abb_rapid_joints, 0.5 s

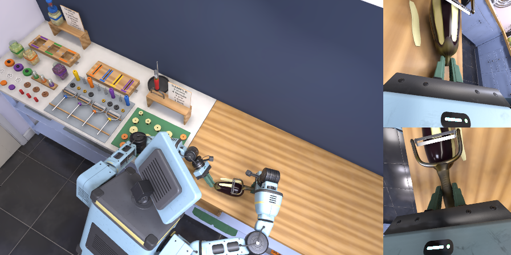R joints 131 51 -92 77 104 -99 92, 569 -358 112, -9 13 -99, 90 43 -2, 25. L joints 99 13 -79 86 -72 45 -14, 478 -160 30, -17 -86 -48, -88 -9 47, 12. Torso joints 361. Base. Camera -57 -323 1612, 41 26 -87, 61 -79 5
T_ROB_R: MoveAbsJ [131.1,51.0,-92.0,77.1,104.0,-98.8,91.9], vmax, fine, tool0;
T_ROB_R: g_MoveTo 25.2;
T_ROB_L: MoveAbsJ [99.0,12.9,-78.6,86.1,-71.5,44.7,-14.3], vmax, fine, tool0;
T_ROB_L: g_MoveTo 12.0;
Set_torso [360.9];
Set_base [0.0,0.0,0.0];

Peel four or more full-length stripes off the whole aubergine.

T_ROB_R: MoveAbsJ [126.7,50.2,-90.7,64.4,107.3,-99.6,81.2], vmax, fine, tool0;
T_ROB_R: g_MoveTo 0.0;
T_ROB_L: MoveAbsJ [98.8,13.1,-78.5,86.2,-71.4,44.9,-14.7], vmax, fine, tool0;
T_ROB_L: g_MoveTo 7.7;
Set_base [-0.1,0.2,0.0];
